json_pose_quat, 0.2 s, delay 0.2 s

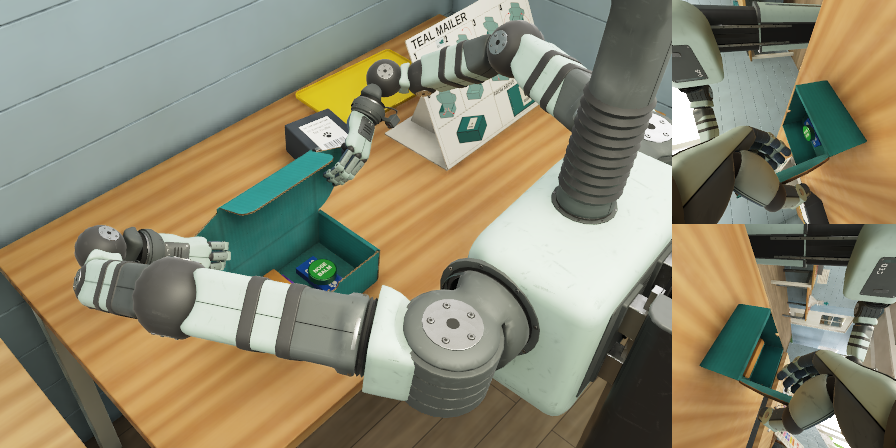R 562 -148 161, 40 60 -69, -80 60 6, 39, tips 13 14 104, 18 65 105, 3 65 105, -10 66 102. L 569 158 162, 38 -61 -69, 83 56 -3, 40, tips 13 -13 104, 18 -65 105, 3 -65 105, -10 -65 102. Base. Camera -121 587 1010, 48 -52 -70, -74 -68 0
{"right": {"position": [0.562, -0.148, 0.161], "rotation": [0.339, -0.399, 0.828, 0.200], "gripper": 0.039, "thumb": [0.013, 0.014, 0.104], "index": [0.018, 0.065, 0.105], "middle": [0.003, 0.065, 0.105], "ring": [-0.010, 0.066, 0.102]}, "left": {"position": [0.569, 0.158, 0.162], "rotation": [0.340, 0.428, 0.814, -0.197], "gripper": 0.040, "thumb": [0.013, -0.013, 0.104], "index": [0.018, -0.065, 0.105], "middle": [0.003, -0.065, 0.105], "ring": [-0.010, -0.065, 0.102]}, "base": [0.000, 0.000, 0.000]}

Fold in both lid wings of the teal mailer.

{"right": {"position": [0.564, -0.153, 0.161], "rotation": [0.336, -0.399, 0.830, 0.199], "gripper": 0.024, "thumb": [0.013, 0.021, 0.104], "index": [0.018, 0.057, 0.105], "middle": [0.003, 0.057, 0.105], "ring": [-0.010, 0.057, 0.102]}, "left": {"position": [0.571, 0.164, 0.162], "rotation": [0.337, 0.425, 0.816, -0.199], "gripper": 0.026, "thumb": [0.013, -0.018, 0.104], "index": [0.018, -0.057, 0.105], "middle": [0.003, -0.057, 0.105], "ring": [-0.010, -0.057, 0.102]}}
